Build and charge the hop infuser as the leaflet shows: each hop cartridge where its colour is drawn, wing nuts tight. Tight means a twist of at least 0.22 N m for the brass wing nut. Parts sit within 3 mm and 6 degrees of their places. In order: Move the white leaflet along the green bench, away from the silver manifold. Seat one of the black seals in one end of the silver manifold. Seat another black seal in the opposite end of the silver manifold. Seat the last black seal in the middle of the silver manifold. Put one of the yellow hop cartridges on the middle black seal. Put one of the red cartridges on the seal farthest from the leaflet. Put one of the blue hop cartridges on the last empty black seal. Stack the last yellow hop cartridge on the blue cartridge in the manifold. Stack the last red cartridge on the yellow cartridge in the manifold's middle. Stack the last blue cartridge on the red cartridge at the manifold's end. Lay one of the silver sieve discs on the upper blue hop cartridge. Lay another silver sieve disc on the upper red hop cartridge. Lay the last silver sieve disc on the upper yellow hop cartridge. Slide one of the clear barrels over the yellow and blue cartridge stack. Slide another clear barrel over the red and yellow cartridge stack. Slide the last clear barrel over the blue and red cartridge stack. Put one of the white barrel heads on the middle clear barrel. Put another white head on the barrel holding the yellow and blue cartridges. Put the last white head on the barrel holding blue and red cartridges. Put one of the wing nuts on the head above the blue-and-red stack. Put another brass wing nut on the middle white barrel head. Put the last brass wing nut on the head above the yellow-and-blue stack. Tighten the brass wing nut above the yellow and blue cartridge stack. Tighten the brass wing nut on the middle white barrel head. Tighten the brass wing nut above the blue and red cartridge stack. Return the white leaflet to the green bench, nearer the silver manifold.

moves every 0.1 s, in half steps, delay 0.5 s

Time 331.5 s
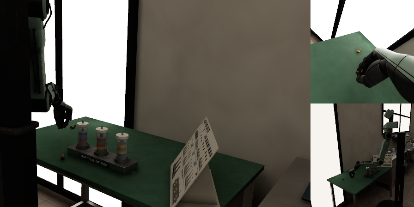C513 R372640712500600500540500592009t520538649i531565650m508566650r487551569e379579598

R550448430498478499500t501510498r500501499
R551452428498478499500i499495498
R554456427498478499500
R555458426498476499500
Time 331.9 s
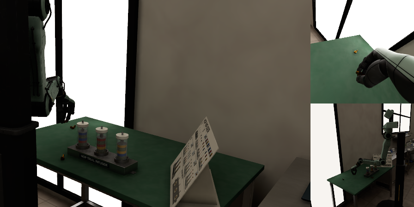C513 R379628703500600501527499596009t520538649i531565650m508566650r487551569e382581589

R556458424498476499500
R555462421498478499500
R555468421498478499500
R555472426498478499500
